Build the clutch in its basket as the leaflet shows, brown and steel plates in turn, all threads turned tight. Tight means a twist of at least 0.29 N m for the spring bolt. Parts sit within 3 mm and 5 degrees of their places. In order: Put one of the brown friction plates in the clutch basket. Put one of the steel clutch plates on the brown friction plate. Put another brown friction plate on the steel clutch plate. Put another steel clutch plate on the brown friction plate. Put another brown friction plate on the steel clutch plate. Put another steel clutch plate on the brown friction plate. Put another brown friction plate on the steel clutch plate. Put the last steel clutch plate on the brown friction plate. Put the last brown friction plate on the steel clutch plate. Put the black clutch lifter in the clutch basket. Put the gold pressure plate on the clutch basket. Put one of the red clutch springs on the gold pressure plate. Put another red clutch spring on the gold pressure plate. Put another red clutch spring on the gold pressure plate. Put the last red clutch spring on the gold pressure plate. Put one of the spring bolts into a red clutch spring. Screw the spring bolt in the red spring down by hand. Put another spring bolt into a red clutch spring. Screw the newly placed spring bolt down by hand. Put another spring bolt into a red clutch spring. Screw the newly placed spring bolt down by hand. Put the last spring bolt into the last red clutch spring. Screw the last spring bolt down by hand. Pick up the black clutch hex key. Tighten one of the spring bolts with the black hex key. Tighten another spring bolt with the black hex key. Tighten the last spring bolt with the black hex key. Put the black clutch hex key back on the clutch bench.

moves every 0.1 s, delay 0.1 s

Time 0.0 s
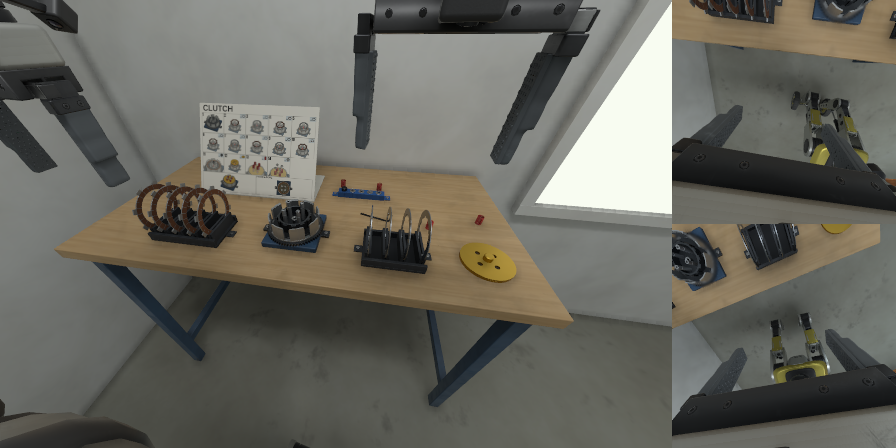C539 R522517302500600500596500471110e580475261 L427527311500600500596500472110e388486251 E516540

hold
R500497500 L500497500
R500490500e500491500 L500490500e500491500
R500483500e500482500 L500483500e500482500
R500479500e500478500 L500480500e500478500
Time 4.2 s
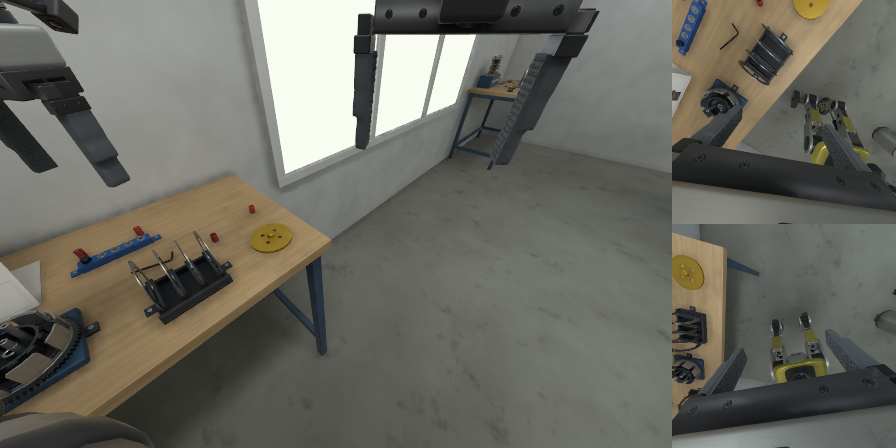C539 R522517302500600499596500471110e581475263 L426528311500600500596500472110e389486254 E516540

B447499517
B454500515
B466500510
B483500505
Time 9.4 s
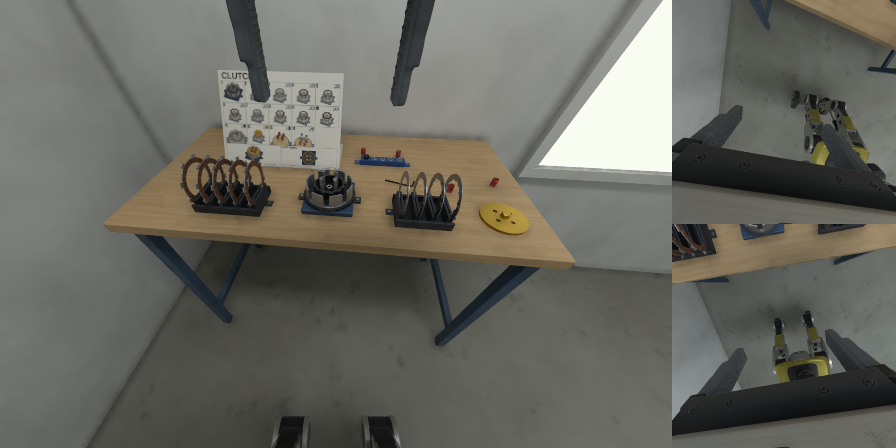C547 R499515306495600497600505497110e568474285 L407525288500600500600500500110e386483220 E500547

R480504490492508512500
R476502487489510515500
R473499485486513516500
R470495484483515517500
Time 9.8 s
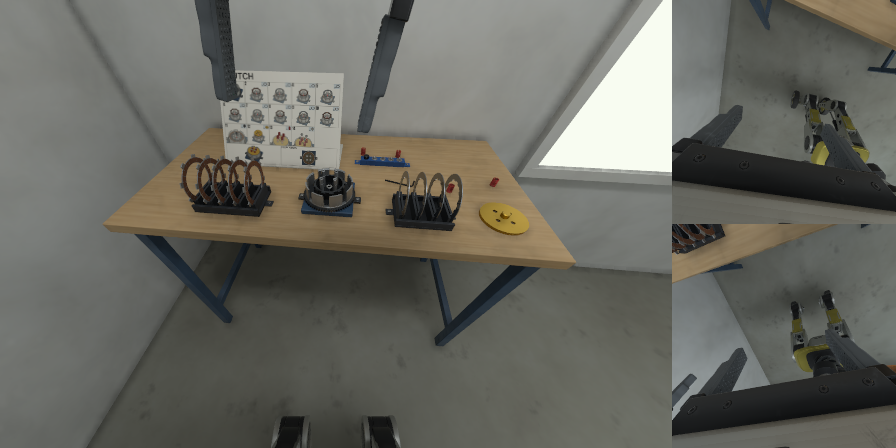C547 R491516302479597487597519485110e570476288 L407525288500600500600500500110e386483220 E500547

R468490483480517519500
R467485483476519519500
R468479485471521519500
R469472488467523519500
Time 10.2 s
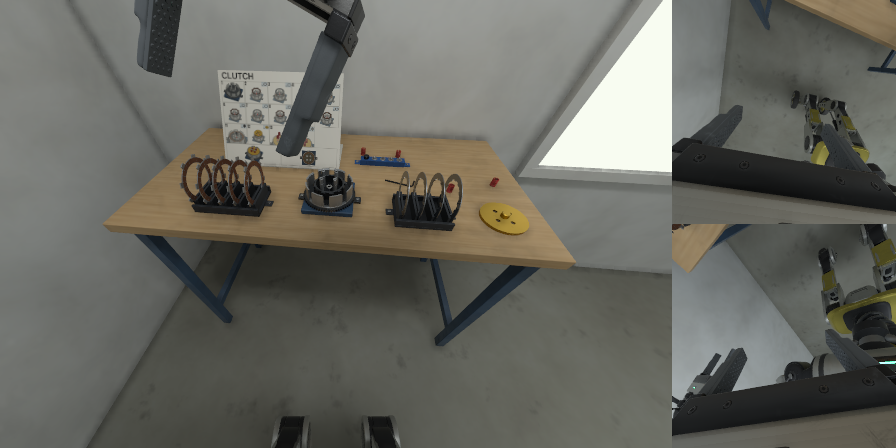C547 R477513295450581470582534454110e573482292 L407525288500600500600500500110e386483220 E500547

R472466493463524518500
R476460499458524517500
R481457509454525517500
R486456519451524516500
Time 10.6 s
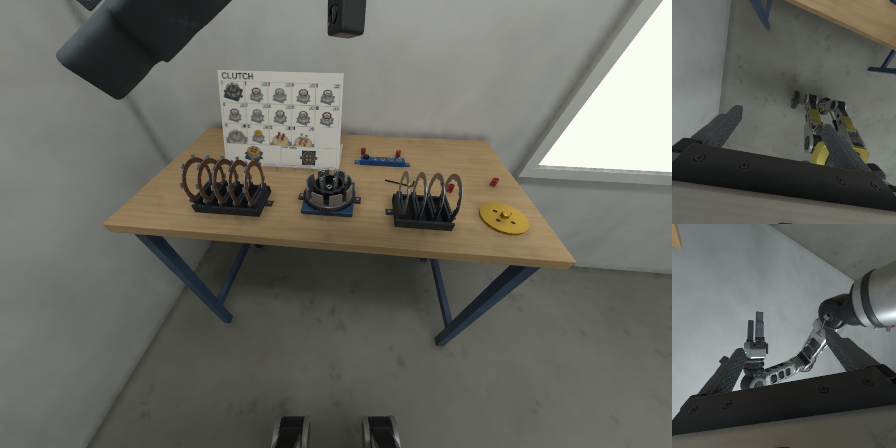C547 R465498292420543459551514415110e577490296 L407525288500600500600500500110e386483220 E500547

R493457530448523515500
R499460540446523514500
R507467550445522514500
R514476558445521514500
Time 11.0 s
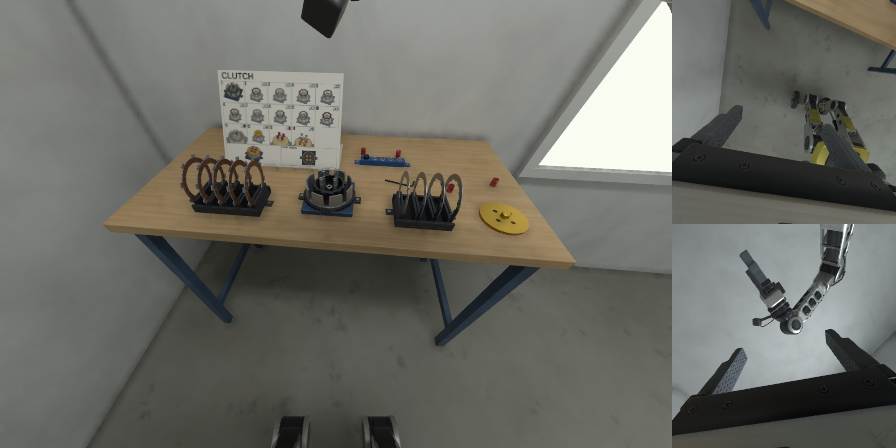C547 R462478307402492481520445419110e584501299 L407525288500600500600500500110e386483220 E500547

R520486564445521515500
R525496567446521515500
R531507567447520516500e512520500
R537517564448521516500e511518499
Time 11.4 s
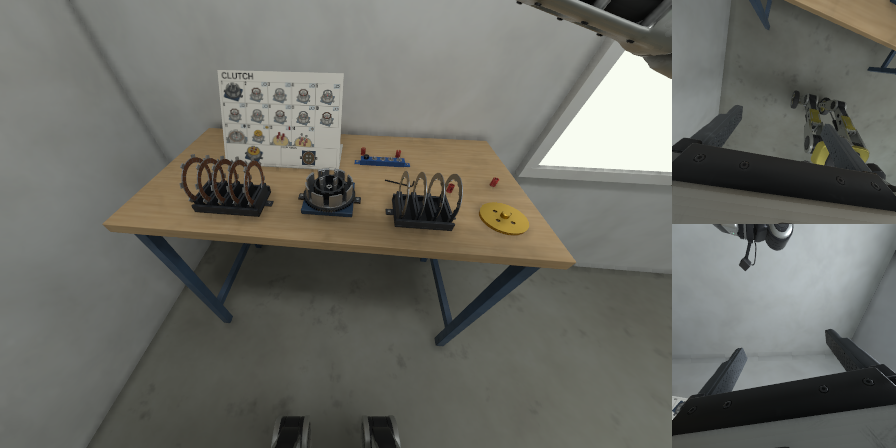C547 R469474330406474521519407469110e588508300 L407525288500600500600500500110e386483220 E500547

R541527559450522517500e511516498
R543537553452522516500e511514497
R546544546454523517500e509512497
R547550536456523516500e511514496
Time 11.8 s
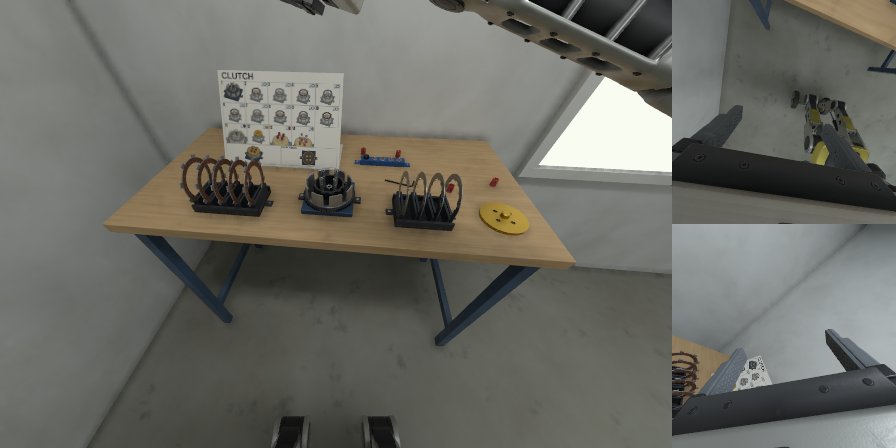C547 R489487358428490569546419536110e594516298 L407525288500600500600500500110e386483220 E500547

R548554527458524515500e510513496
R547556517460524514500
R546556508463524512500
R544554500467524510500
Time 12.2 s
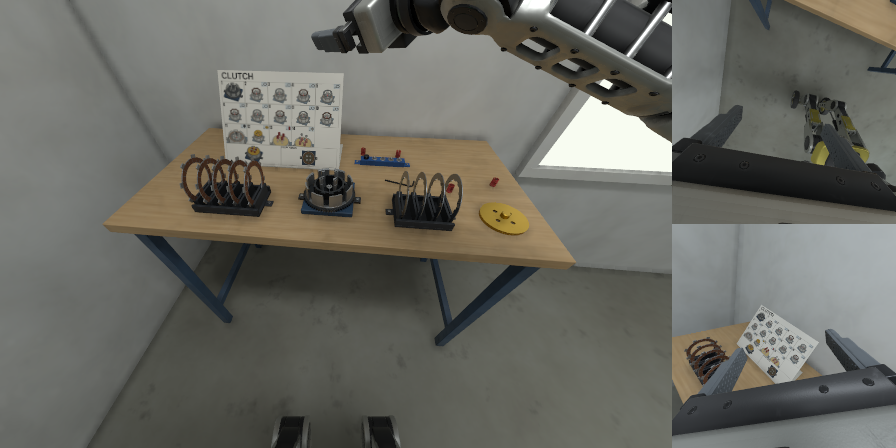C547 R509510368454525585576462552110e598521296 L407525288500600500600500500110e386483220 E500547

R543552494469524509500
R540548488472523507500
R537542484475522505500
R533537481477520504500e506508496
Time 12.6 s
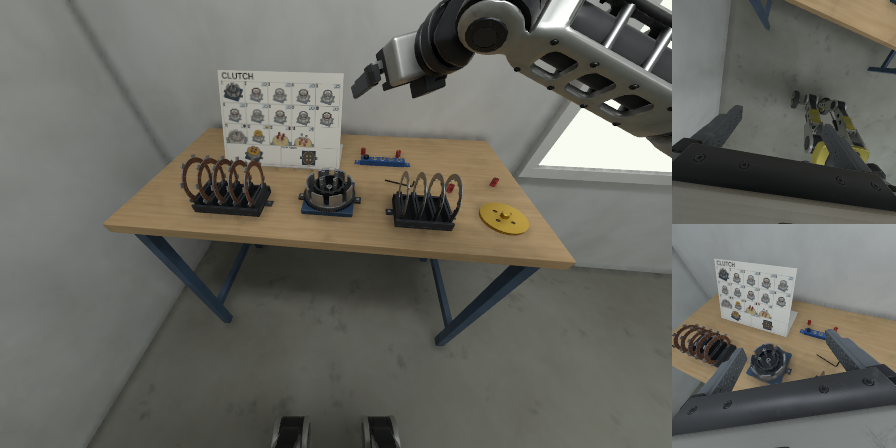C547 R527532365478558579594492532110e602525294 L407525288500600500600500500110e386483220 E500547

R530532479480519503500e504509497
R527527479483517501500e504507497
R523522481485515500500e504504497
R520518483487513500500e502502498
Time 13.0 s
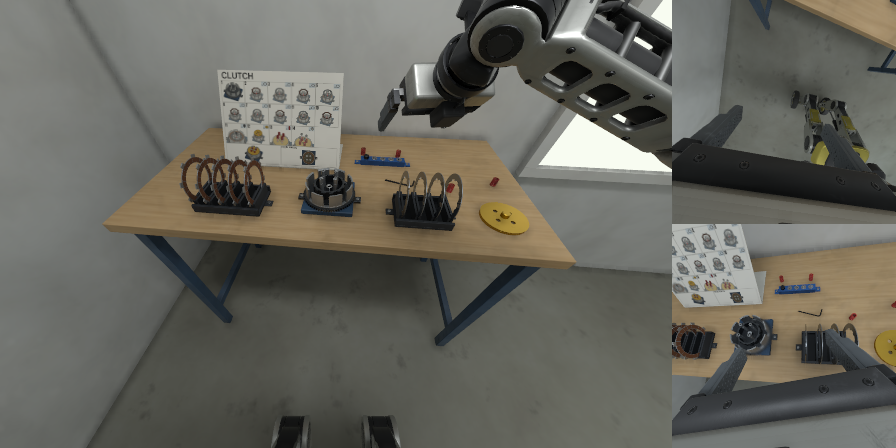C547 R539545356495577563600501507110e604528292 L407525288500600500600500500110e386483220 E500547

R516515484489511499500e503503498
R513511487492508499500e501505499
R509506491495505499500e501503499
R505503495497503500500
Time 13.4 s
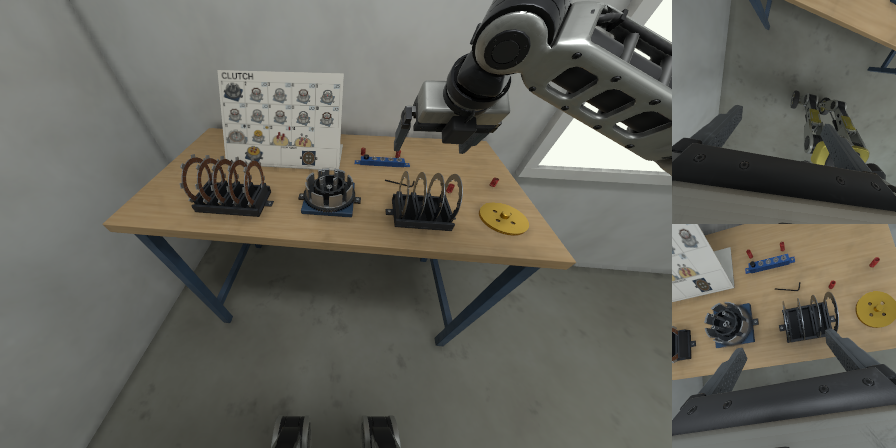C547 R545550350503585552600501493110e604529292 L407525288500600500600500500110e386483220 E500547

R502502497498502500500
hold
hold
hold
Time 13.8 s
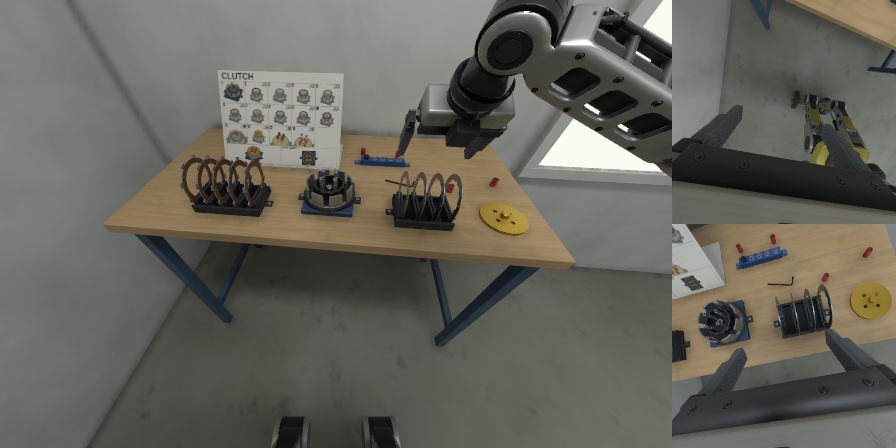C547 R547551348505587549599500489110e604529292 L407525288500600500600500500110e386484220 E500547

L499501500
L497503502501499500500
L493507505502498500500e494509501
L489512508503498500500e489516502
L486517511505497500500e486522503
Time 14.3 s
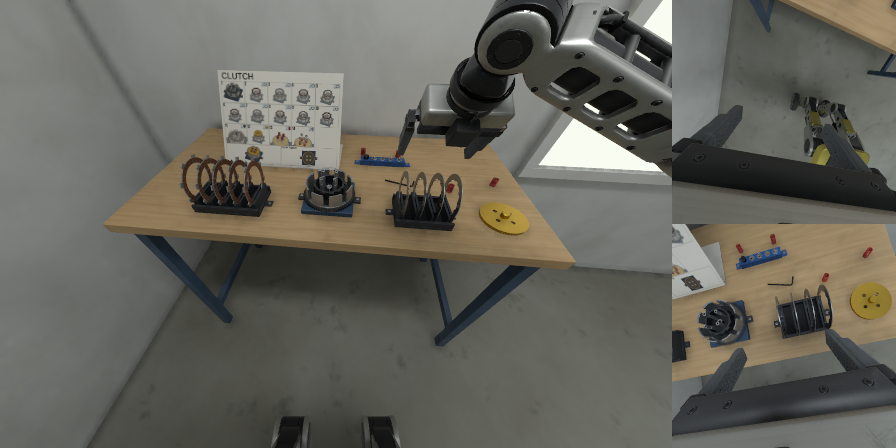C547 R547551348505587550599500489110e604529292 L405527290500600502600500502110e385485221 E500547

L485521514506496500500e484526505
L485525518506496500500e482531508
L487530523507496500500e482536512
L490533528509497501500e483541515
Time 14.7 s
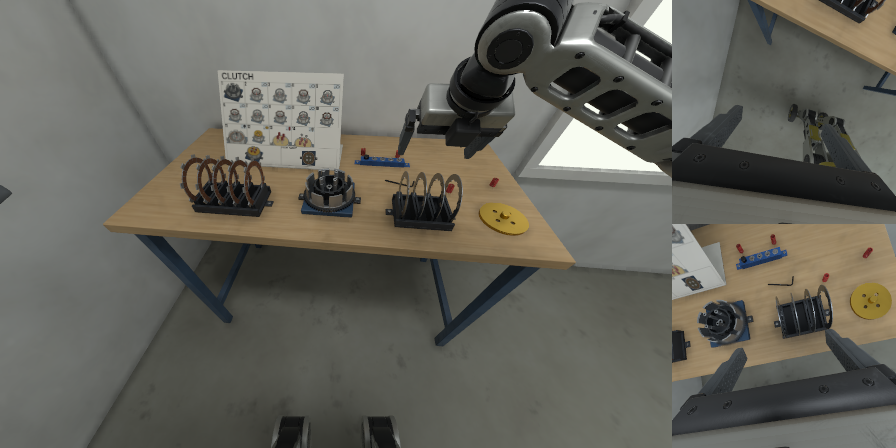C547 R547551348505587550599500489110e604529292 L398539298500599512600499508110e377500224 E500547

L495534531510498501500e485544518
L502533536510499501500e488543524
L510532540511500501500e492542530
L518529543512501501500
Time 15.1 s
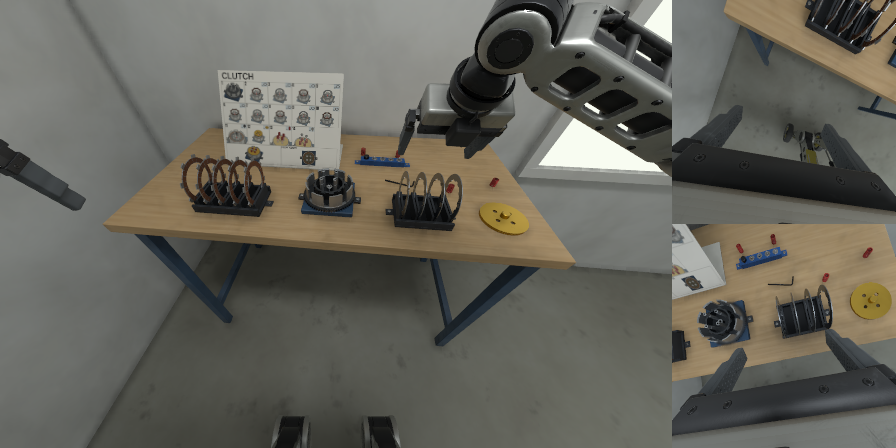C547 R547551348505587550599500489110e605529292 L397551311499597525600499510110e372514231 E500547

L526524544513503501500e500541535
L533518544514504501500e505536538
L539511543515505501500e509531538
L543505541516506501500e511526536
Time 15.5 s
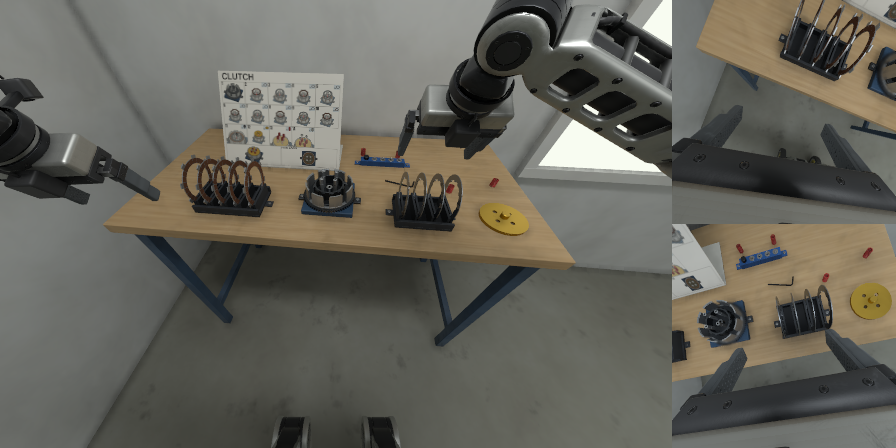C547 R547551348505587549599500489110e604529292 L412561332499589546600499504110e373535251 E500547

L545501536515506501500e514521536
L545496530514506500500e515517533
L542493525513506500500e515513529
L537492520511505500500e513510524
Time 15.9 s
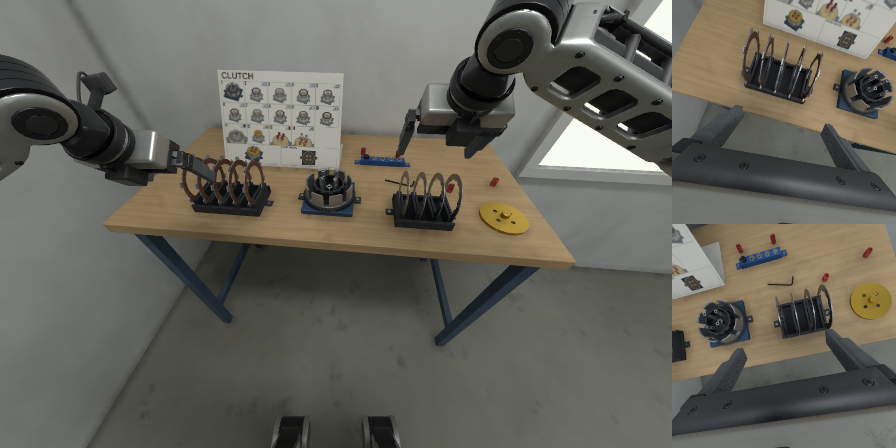C547 R547551348505587549599500489110e604529292 L429560344503579561600499496110e378542262 E500547

L530492514509504500500e511506519
L522493509507503499500
L514496505504502499500
L506499502
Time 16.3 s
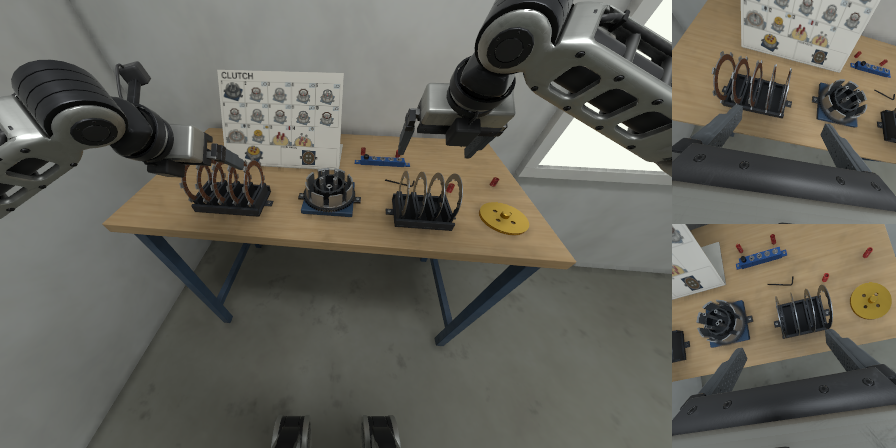C547 R547551348505587550599500489110e604529292 L440557350507571570600500491110e383545271 E500547

hold
hold
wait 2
R499512505500500500460 L500510507501501500460
R499524511500500500460 L501520515501501500460
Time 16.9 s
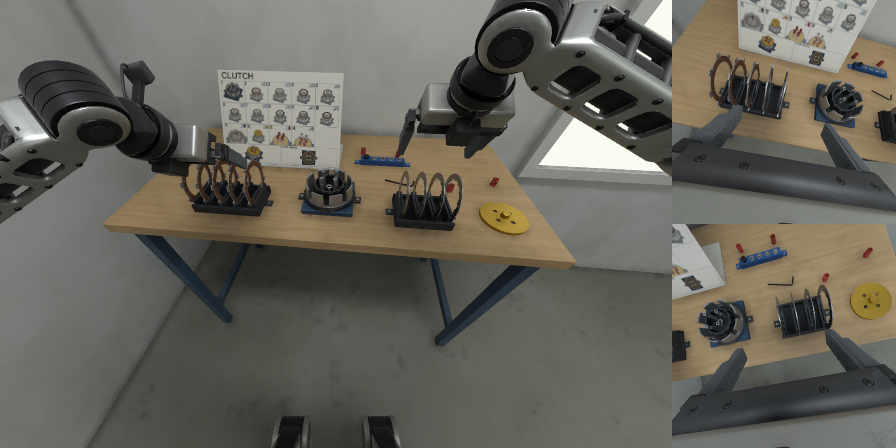C547 R547551349505587550599500489105e604529292 L441557350507571570599500490107e384545272 E500547

R498532514500500500460 L501527520500500500460
R498534515501500500460 L501528522500500500460
R498535515501499500473 L501529522500500500470
R499534515 L501528521
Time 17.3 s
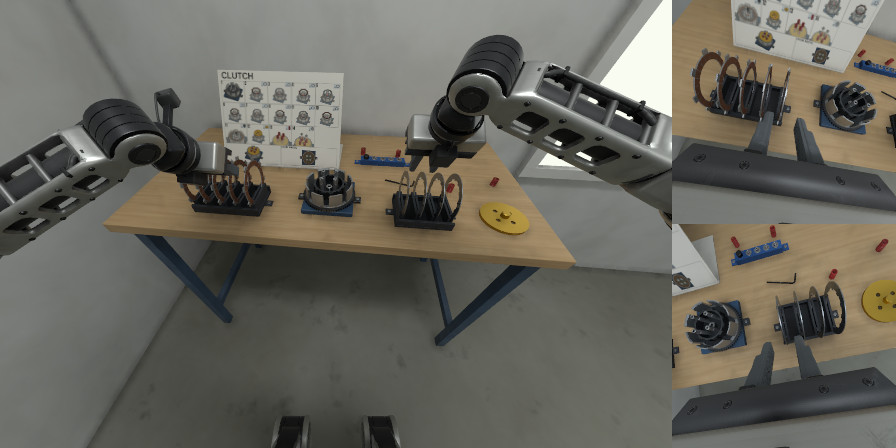C547 R546567356505586550599500490022e603537292 L442570360508571570599500489022e387551274 E500547

R499530513 L502525518
R499525510e498507500 L501520515
R499514506 L500512508
hold
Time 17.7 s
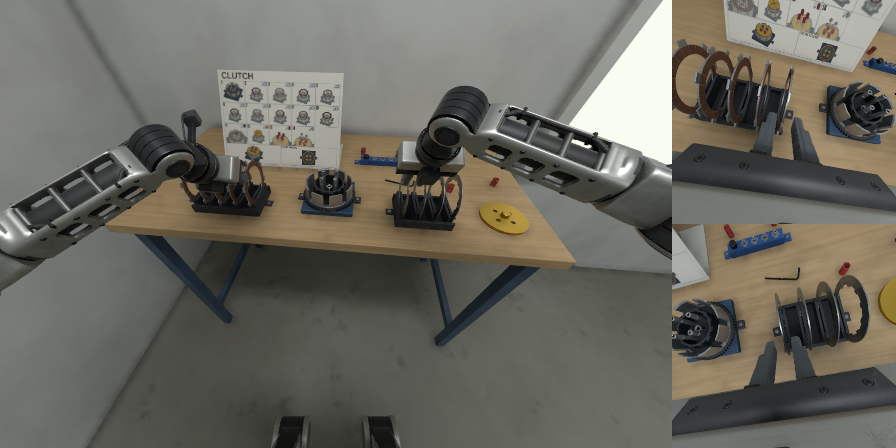C547 R546577360505586550600500490022e602541292 L442579366508571570599500489022e390555275 E500547

hold
L500499500
hold
R500500500
L501502503
L502506508
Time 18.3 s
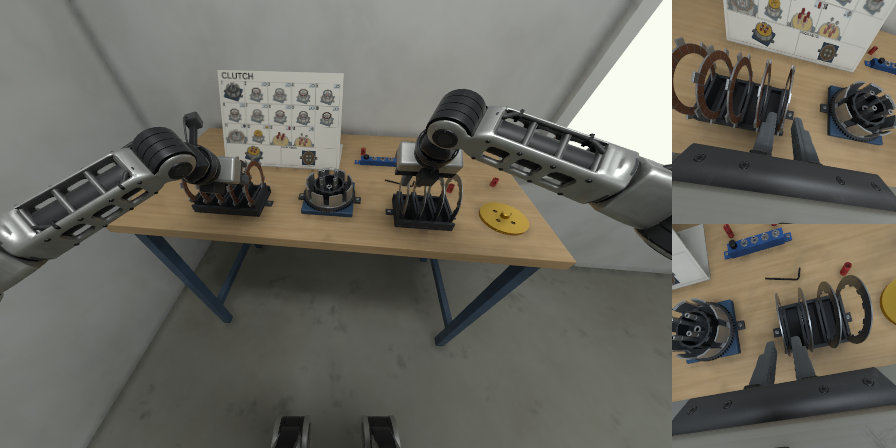C547 R546577360505586550600500490022e602541292 L442579367508571570599500489022e390555276 E500547

L502509511
L501510511
L501508508
hold
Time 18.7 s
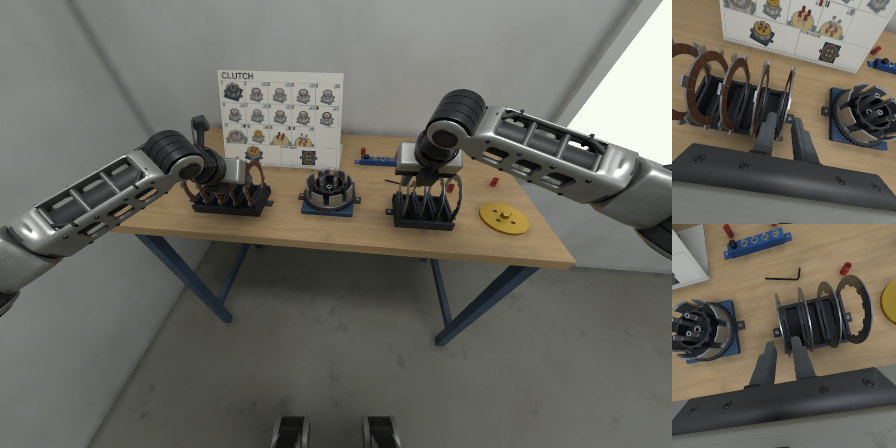C547 R546577360505586550600500490022e602541292 L443583371508571570599500489022e393557278 E500547

hold
hold
L499500500500500501478
hold
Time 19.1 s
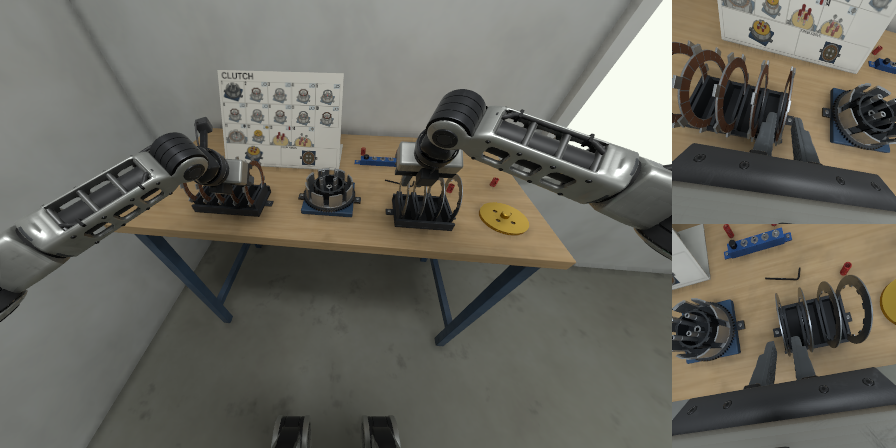C547 R546577360505586550600500490022e602541292 L443583371508571571599500489022e393557278 E500547

L500500500500500500500
hold
L500493500
L500482500
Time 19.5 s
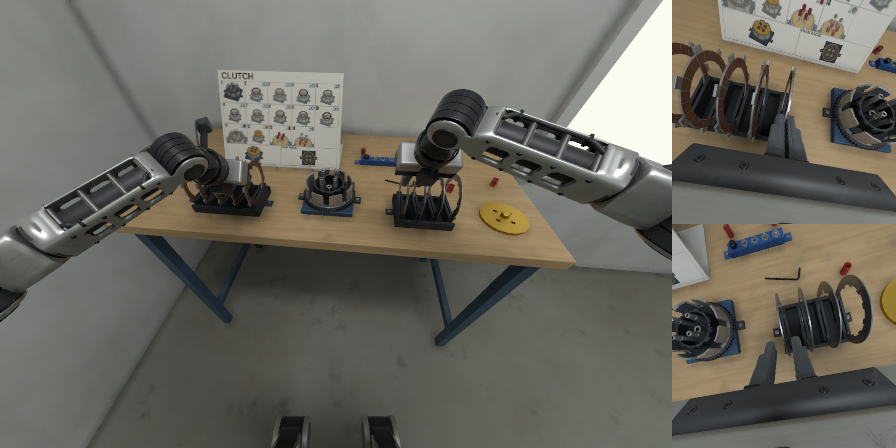C547 R546577360505586550600500490022e602541292 L443583371507571570599500489002e393557278 E500547

L500474500
L500473500
L500479500
hold
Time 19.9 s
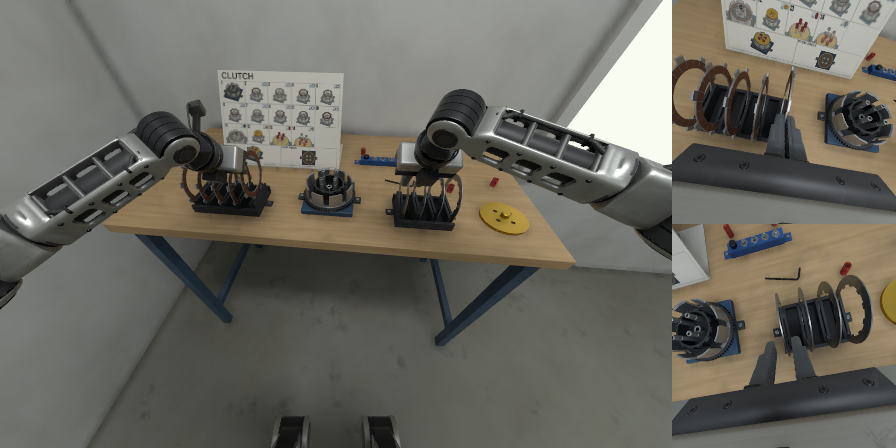C547 R546577360505586550600500490022e602541292 L443574371507571570599500489002e393554280 E500547

L500498500
hold
hold
L502494501500497492500
L504489501500494483500e496499496
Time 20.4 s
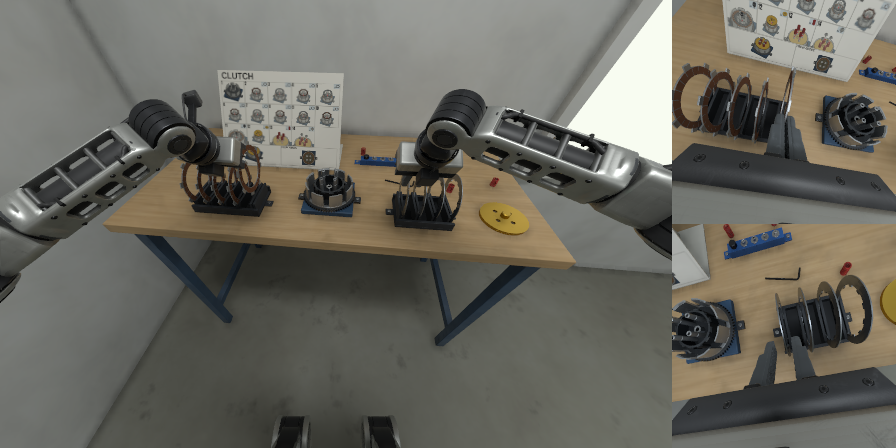C547 R546577360505586550600500490022e602541292 L443572371508571570599499490002e393553280 E500547

L509490501500492477500
L515493501500491474500
L523497501500491473500
L528501502500491473500
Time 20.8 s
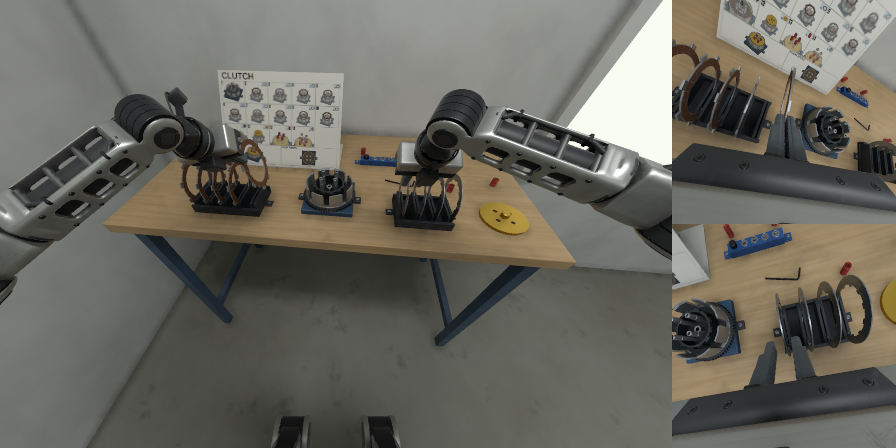C547 R546577360505586550600500490022e602541292 L447568372521566572595470500002e393555279 E500547

L533504502500491473500
L536504503500491473500
L538504503500491473500
L539505502500491473500
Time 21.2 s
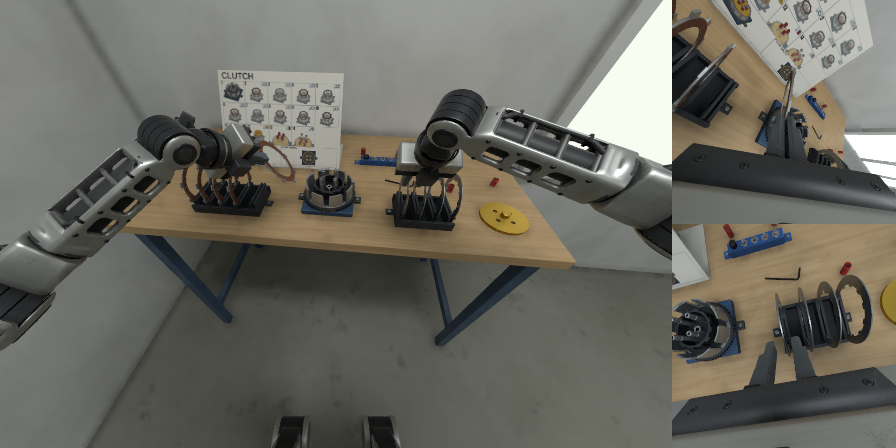C547 R546577360505586550600500490022e602541292 L462569373537553576571431513002e401567279 E500547

L540505501501491473500
L538506502501491473500
L536512502500491473500
L532519501500492474500
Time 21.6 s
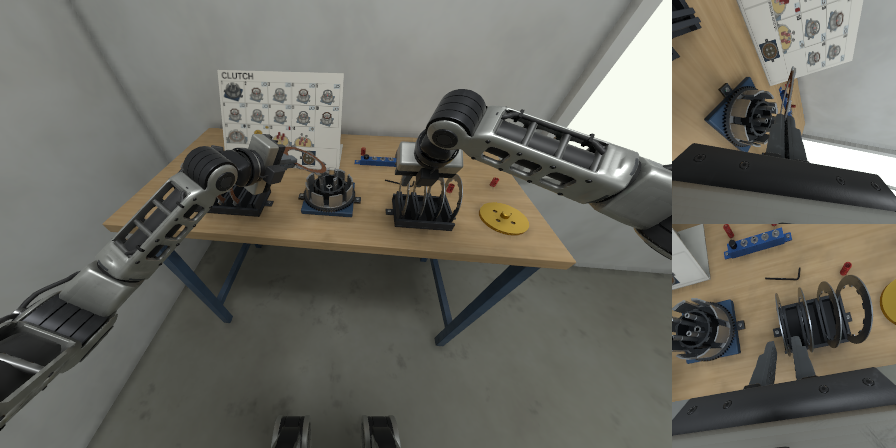C547 R546577360505586550600500490022e602541292 L479572374545536582536409520002e416582275 E500547

L527522501500494482500
L522520501500497490500e525515490
L513512501e512506496
L504505500e503502499
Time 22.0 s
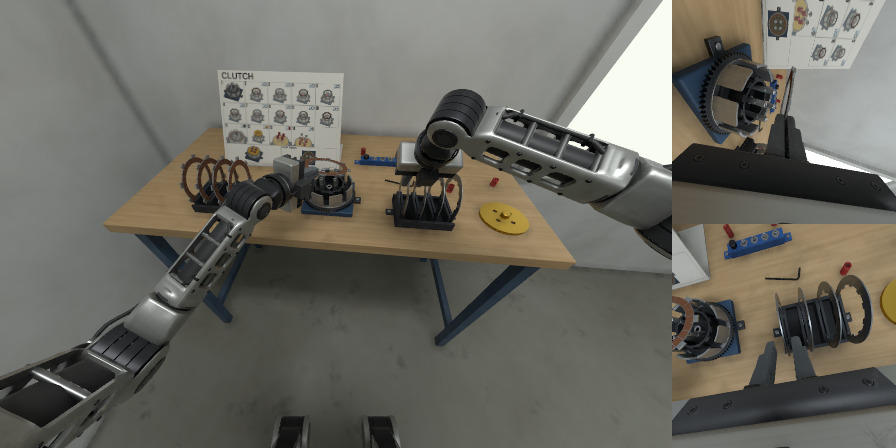C547 R545577360505586550600500490022e602541292 L490580374546526585513403523002e427590270 E500547

hold
hold
L501508501
R500501500 L501516501
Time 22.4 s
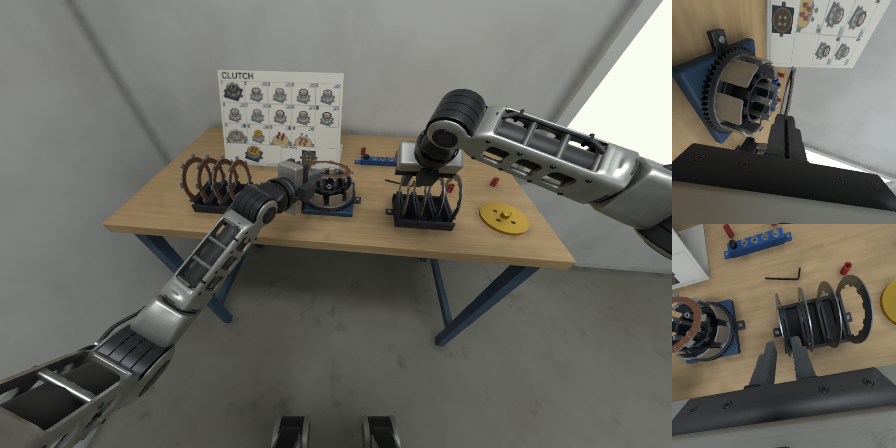C547 R545577360505586550600500490022e602541292 L490581374546526585513403522002e427590270 E500547

R500506503 L501519501
R501511507 L500516501
R501513508 L500515500
R501512507 L500514500
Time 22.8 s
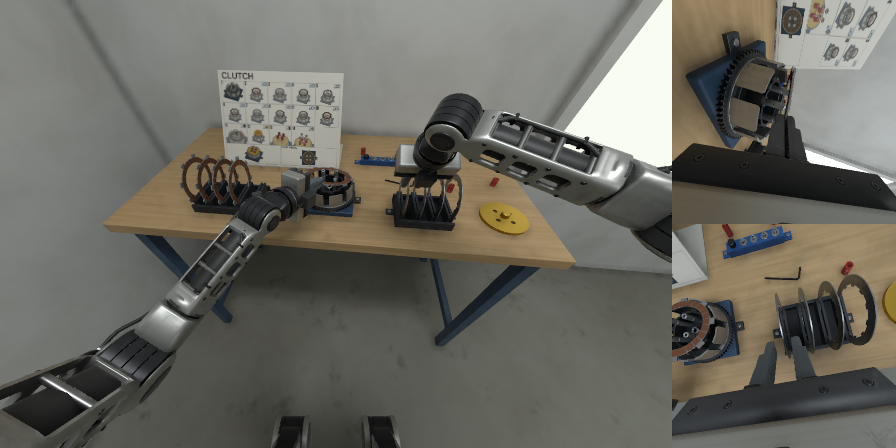C547 R546580362505586550599500490022e601542292 L490588375546526585513403522002e428591268 E500547

R500508504 L500509500500499500500
hold
hold
L500499501
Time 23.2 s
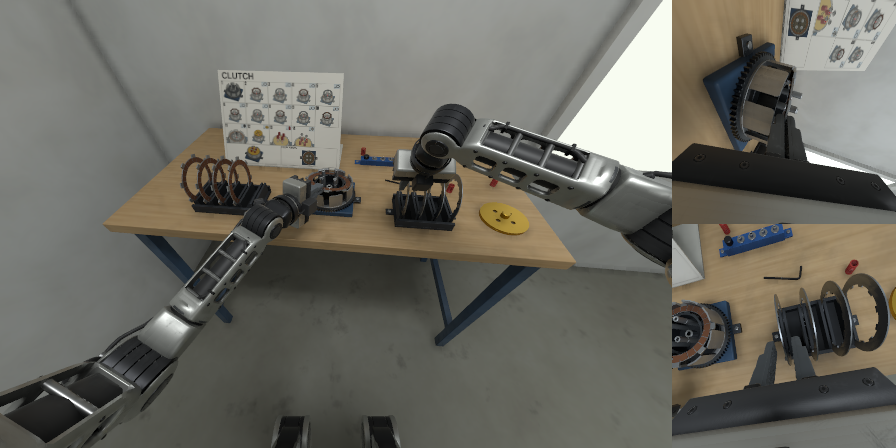C547 R546583363505586550600500490022e600543293 L490591374546526585513403523002e429592267 E500547

hold
R500500500500501500478 L500500501500500500511
hold
hold
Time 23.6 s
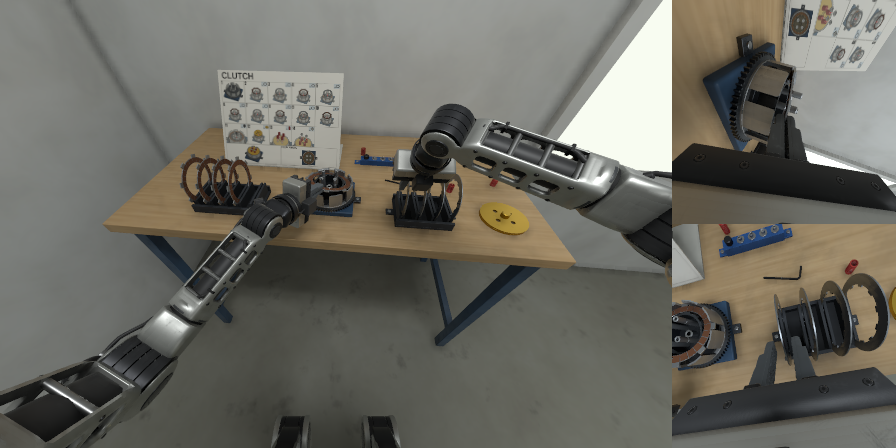C547 R546583363505586550599500489017e600543293 L490591375546526585513403523011e429592267 E500547

hold
R500498501 L499501500
R500488500 L497499495
R500477500 L494498490e490500493
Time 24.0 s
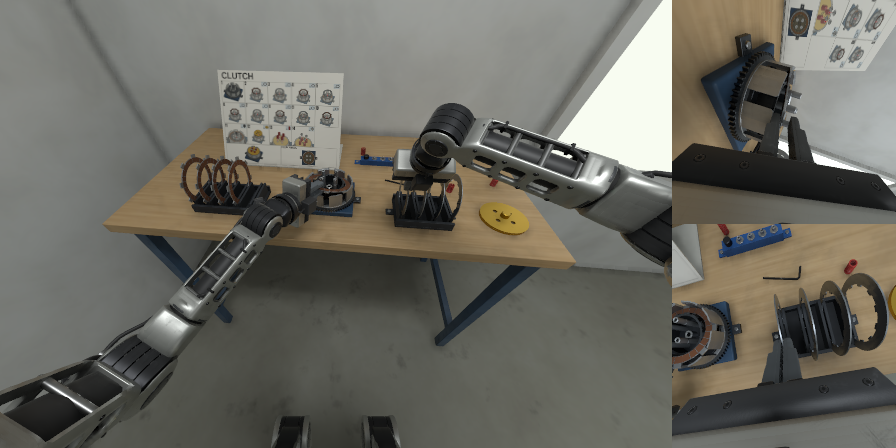C547 R546581363505586550599500489001e600542293 L490591374546526585512403523013e428592267 E500547

R500472500 L492497486
R500475500 L493497487
R500485500 L496498492
hold
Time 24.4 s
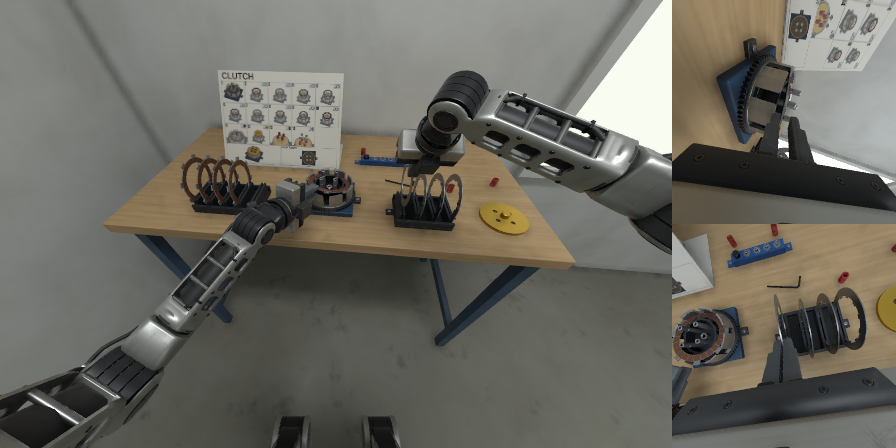C547 R546572363505586550599500489001e600539294 L487590370546526585513403523013e425592264 E500547

L500499500
hold
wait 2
L503495504
L505490509
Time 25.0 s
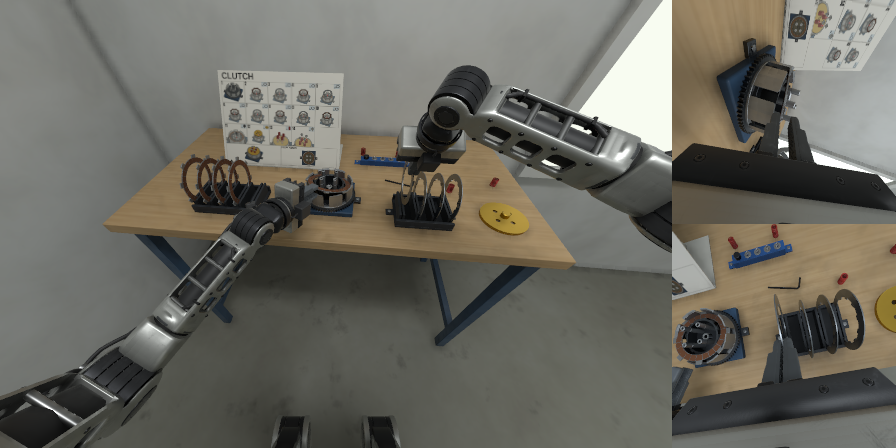C547 R546572363505586550599500489001e600538294 L487590369546526585513403523013e424592263 E500547

L507495512
L507504513
L505510509
L502512503
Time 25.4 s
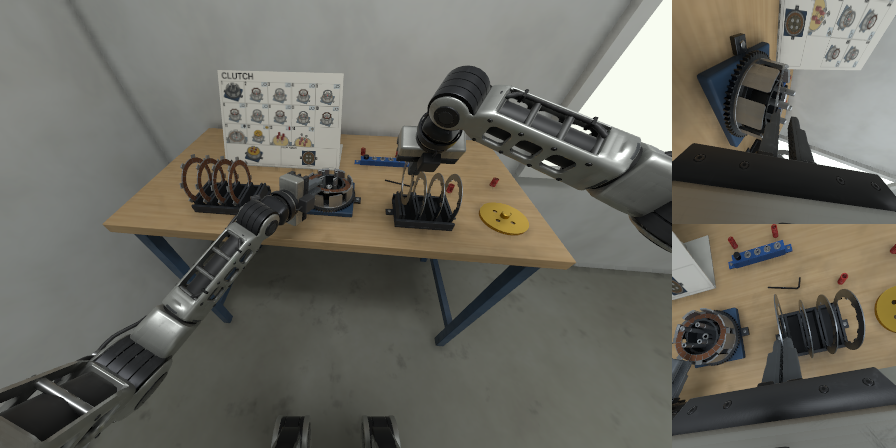C547 R546572363505586550599500489001e600538294 L490588374546526585513403523013e427591268 E500547

L498506497
L494497489
L492493486
L493493487
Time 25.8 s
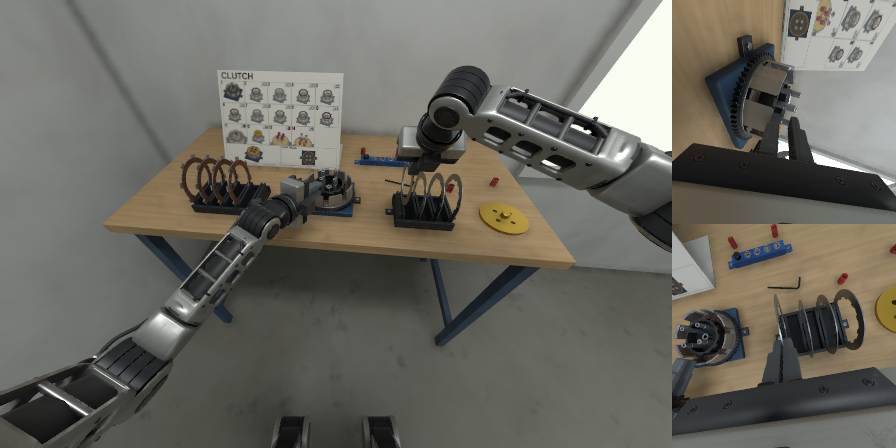C547 R546572363505586550599500489001e600538294 L489590373546526585513403523013e427592266 E500547

L496496492
hold
hold
hold
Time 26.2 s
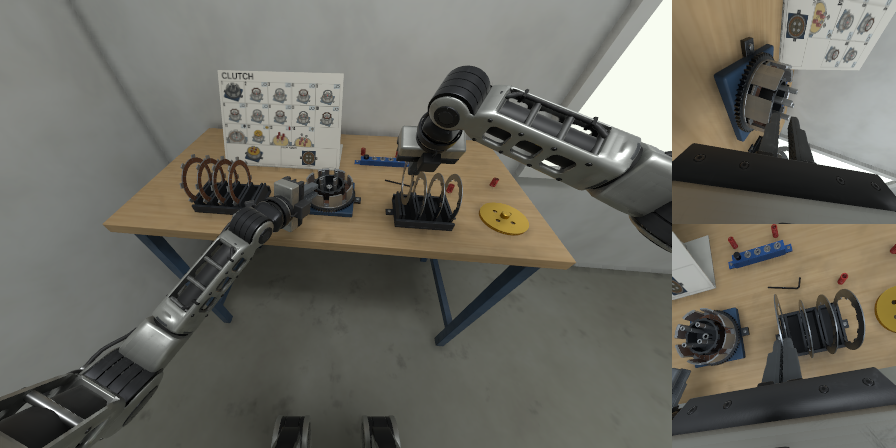C547 R546572363505586550599500489001e600538294 L487589369546526585513403523013e425592263 E500547

R497494499504494494500 L492496489500500502509
R493488498507488488500 L482492478500501505500
R489487498510484484500 L472490477501502515500
R485490500511482482500 L467491484502504525500e458479502
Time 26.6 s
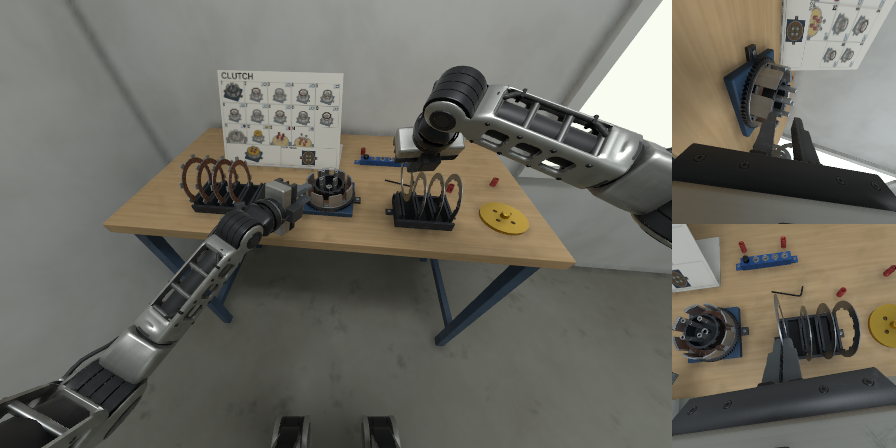C547 R544569363509582557599489500001e600537295 L482586363545529585518404523022e421592260 E500547

R482495501511481481500 L464492494502505530500e456471511
R479499502511480481500 L462493500501506530500e459466514
R476502503511480481500 L461493502501507530500
R475504504511481481500 L461493503500508530500
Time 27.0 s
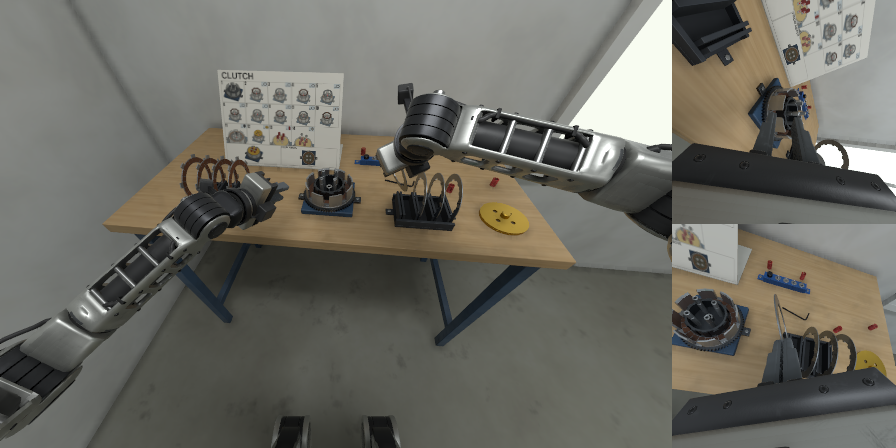C547 R535567364511566574586456526001e596535297 L464583361534546582563424516022e399577264 E500547

R472504505511481482500e485496509 L461492503499508529500
R472505505511481482500 L461492503498509529500
R472504506511481481500 L461492502498510529500
R471505507511481481500 L461493502497511529500
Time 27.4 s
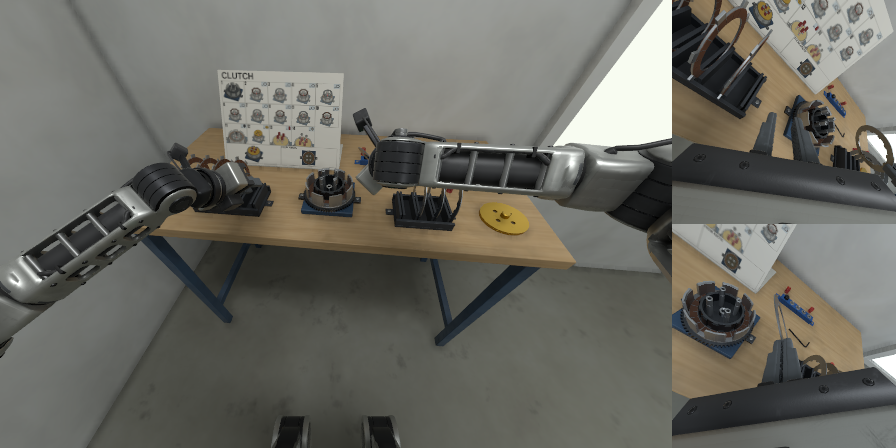C547 R524569366505553585565433537001e591534300 L450580362523558578588454508022e391566266 E500547

R471504508511481481500 L460493503496512528500
R473504508511481482500 L463493505496512527500
R475504508511481482500 L475500512497509520500
R477506508511481481500e491496504 L489506519498506513500
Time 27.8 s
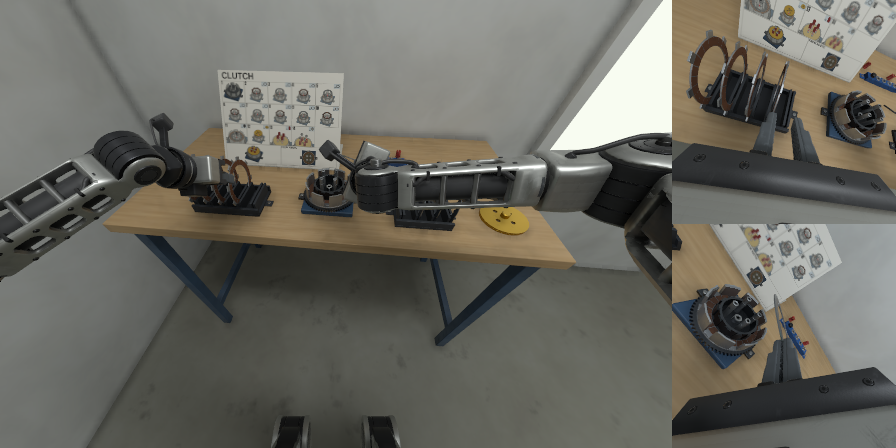C547 R511571370491536593528411537001e584535303 L433577365509569572600495492022e385554269 E500547

R480511508512481481500e494495503 L498506515498503506500
R481516507511482483500 L500502505
R482519506508487487500
R482519505504492492500
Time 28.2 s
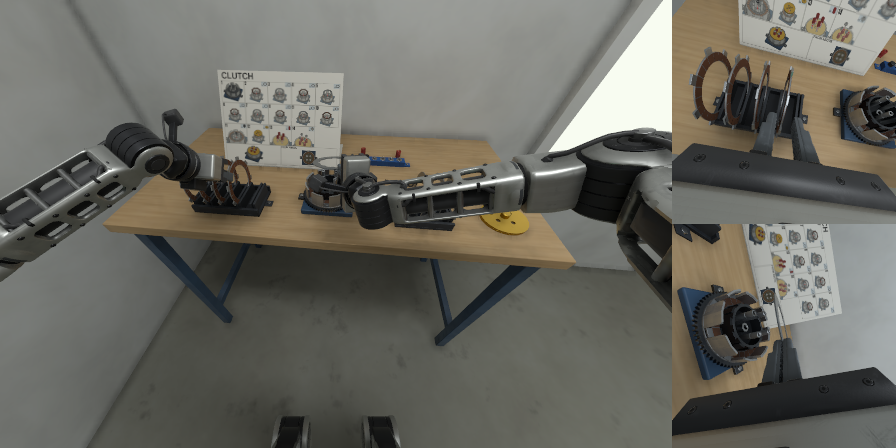C547 R503576373476527593498404527001e582534304 L432579368508571570599500489022e387554272 E500547

R489512504
hold
hold
L500500500
R500501500
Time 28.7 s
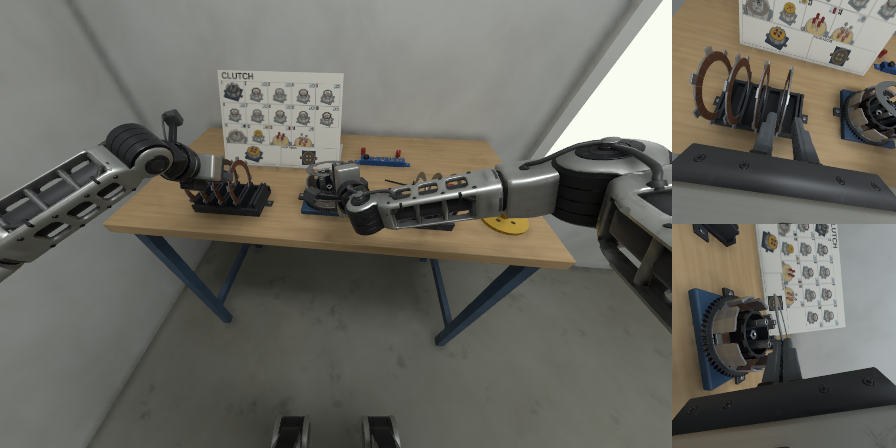C547 R500581374473526593493403525001e578537305 L432579368508571570599500490022e387554272 E500547

R500509500
R499517499 L500501501
R499519499 L500505505
R499516500 L500509508
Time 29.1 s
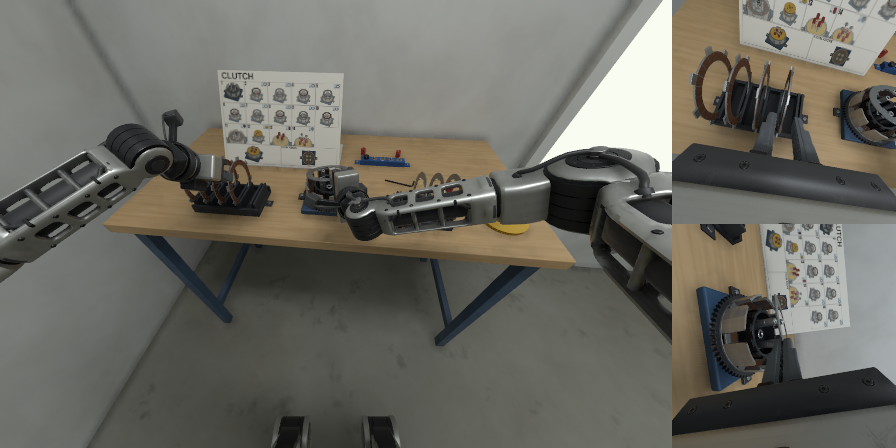C547 R499585374473526593493403525001e577539305 L432579369508571570599500490022e387554272 E500547

R500515500 L501511509
R501514500 L501510509501501501500
R500511500500500500500 L500506506
L500502502500500500500
